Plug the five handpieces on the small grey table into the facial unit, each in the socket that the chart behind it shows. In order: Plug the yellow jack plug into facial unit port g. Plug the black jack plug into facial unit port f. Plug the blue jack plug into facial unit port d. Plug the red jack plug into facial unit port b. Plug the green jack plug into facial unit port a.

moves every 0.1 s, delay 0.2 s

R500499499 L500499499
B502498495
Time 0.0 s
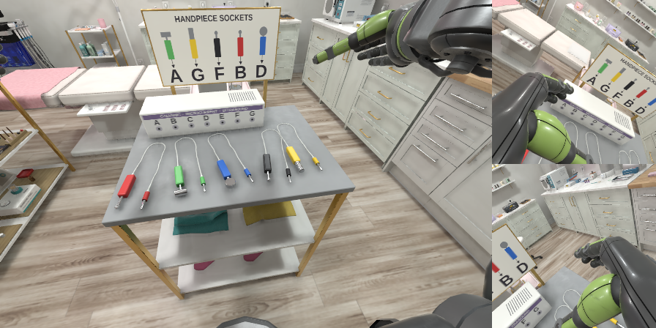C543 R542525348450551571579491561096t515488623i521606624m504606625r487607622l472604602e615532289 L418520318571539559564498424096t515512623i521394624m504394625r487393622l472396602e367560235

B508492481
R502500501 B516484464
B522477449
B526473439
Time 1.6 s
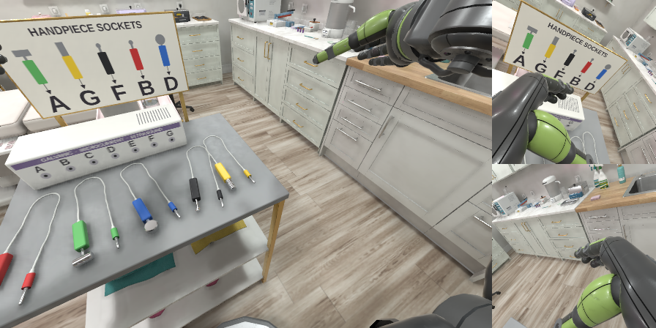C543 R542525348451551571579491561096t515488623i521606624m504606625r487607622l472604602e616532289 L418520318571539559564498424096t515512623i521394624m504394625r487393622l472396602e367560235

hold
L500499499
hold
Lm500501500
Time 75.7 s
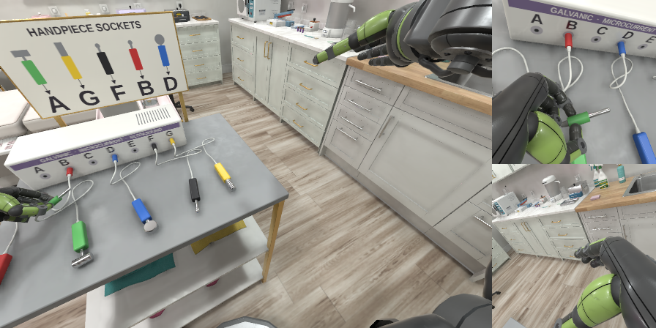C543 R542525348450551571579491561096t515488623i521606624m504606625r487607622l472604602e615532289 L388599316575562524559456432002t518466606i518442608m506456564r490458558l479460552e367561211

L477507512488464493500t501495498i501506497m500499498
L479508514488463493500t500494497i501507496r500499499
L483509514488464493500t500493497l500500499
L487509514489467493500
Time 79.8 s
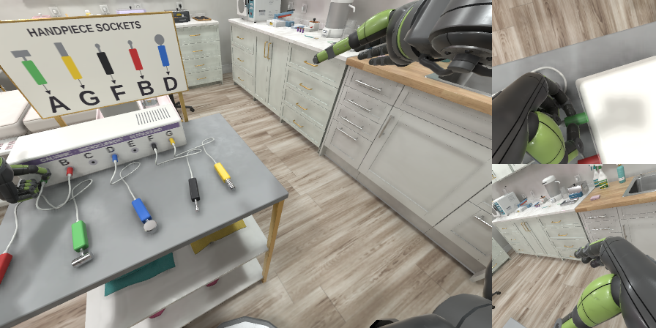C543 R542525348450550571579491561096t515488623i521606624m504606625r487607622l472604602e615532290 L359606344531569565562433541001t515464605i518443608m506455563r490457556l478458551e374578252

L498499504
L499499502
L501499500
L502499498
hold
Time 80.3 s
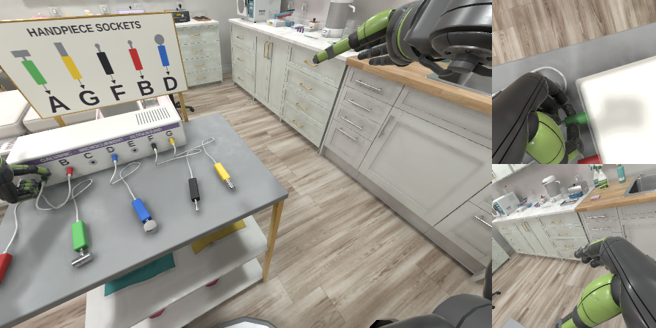C543 R542525348450550571579491561096t515488623i521606624m504606625r487607622l472604602e615532289 L359606343531569565562433541001t515464605i518443608m506455563r490457556l478458551e375578251

L501498499
Lt504480488i504520487m500500499
Lt503484491i503516490r500499499
Lt502488494i502513493m500499498l500500499
Lt502490495i502511494m500500499
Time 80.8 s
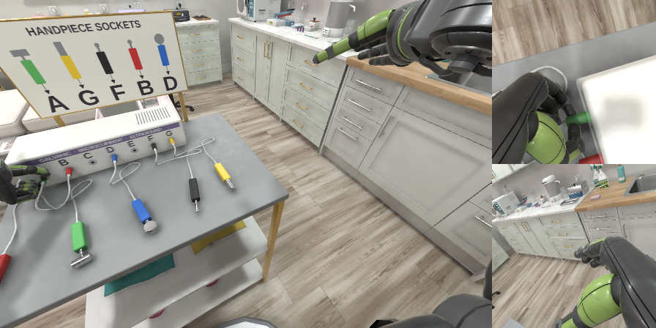C543 R542525348451551571579491561096t515488623i521606624m504606625r487607622l472604602e615532289 L360606342531569565562433541001t516465606i519443608m506455563r490457556l478458551e375578249

L500498500500500500500t500495498i499507497
L500498500t499500500i496501499m500501501r500501501l500500501
Lt499502500i497498499m500500501
Lt500504500i499496499
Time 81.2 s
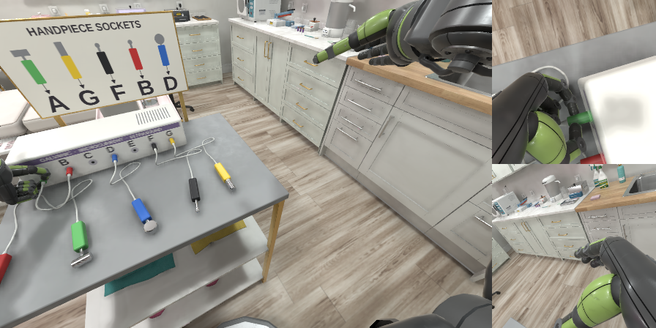C543 R542525348450551571579491561096t515488623i521606624m504606625r487607622l472604602e615532289 L360606342531569565562433541002t517465606i521442609m506455561r490456555l477458550e374578250

Lt500507501i499493499m500501503r500501502l501501502
Li499493499m500501506r500501504l501501503
Lt501502500i500496500r500501503l501501504
Li500499500m500500506r500501506l501503504
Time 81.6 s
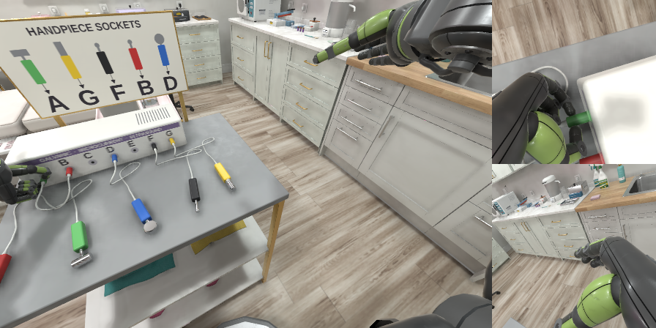C543 R542525348451551571579491561096t515488623i521606624m504606625r487607622l472604602e615532289 L360606342532569565562433541009t516470607i518438608m506455563r490458557l477458551e375578249

L499497498i500501500m500500506l501502504
L498494495r500501505l501501504
L496488489500501500500m500500503r500500502
L494482482500502500500r500500502
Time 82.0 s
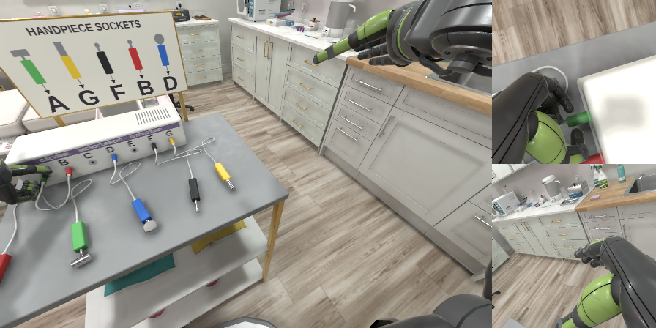C543 R542525348450551571579491561096t515488623i521606624m504606625r487607622l472604602e615532289 L360606342532569565562433541012t517472607i518434608m506456570r490459562l478461556e374578249

L492474473500508500500l500500501
L491466463500516500500
L492462456501521500500
L494461453501522500500
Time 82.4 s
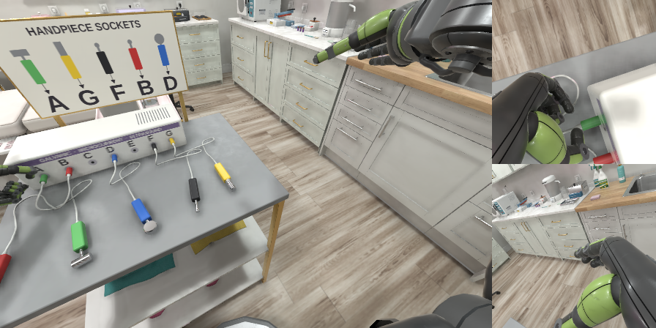C543 R542525348450551571579491561096t515488623i521606624m504606625r487607622l472604602e615532289 L357599335535569563564433538012t517472607i518435608m506456574r490460566l479461559e372575243

L496463455500522500500
L498466457500522499500
L499472464500520499500
L498479474500516500500
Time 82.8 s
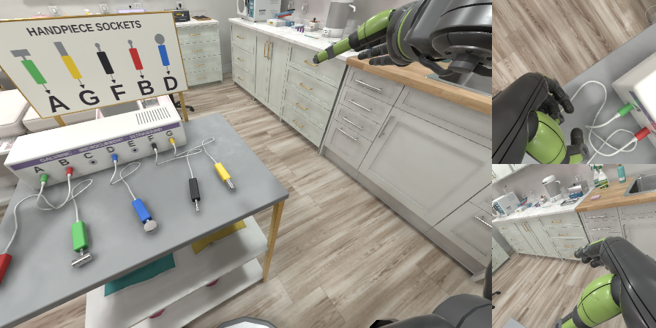C543 R542525348450551571579491561096t515488623i521606624m504606625r487607622l472604602e616532289 L355583315552569550573433515012t517472607i518435608m506456574r490459566l479461560e367567229

L499486485500510500500
L500494493
hold
L501499500
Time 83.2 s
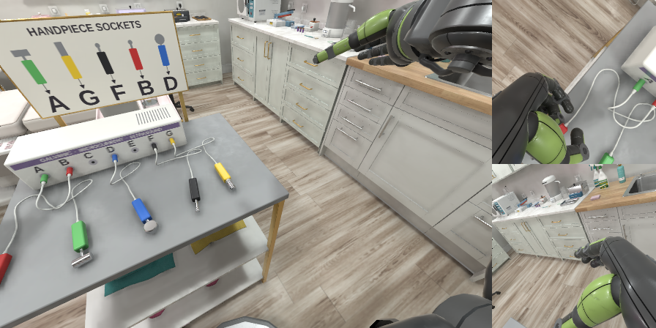C543 R542525348450551571579491561096t515488623i521606624m504606625r487607622l472604602e615532289 L354574303563569536574433498012t517472607i518435608m506456574r490459566l479461560e366562223

hold
hold
hold
hold
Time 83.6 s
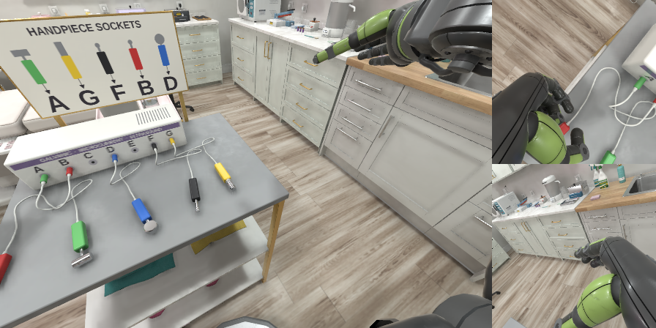C543 R542525348451551571579491561096t515488623i521606624m504606625r487607622l472604602e615532289 L354574302563569536574433498012t517472607i518435608m506456574r490459566l479461560e366562222

hold
hold
hold
hold
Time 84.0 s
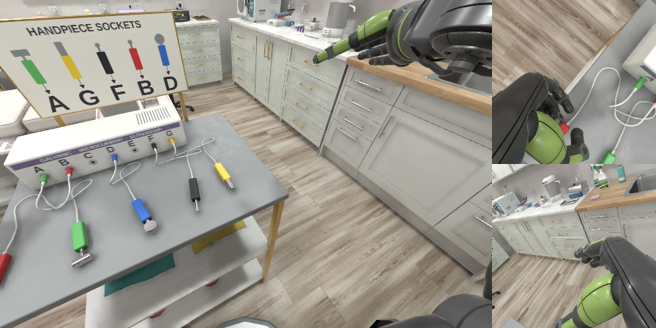C543 R542525348451551571579491561096t515488623i521606624m504606625r487607622l472604602e615532289 L354574302563569536574433498012t517472607i518435608m506456574r490459566l479461560e366562222

done
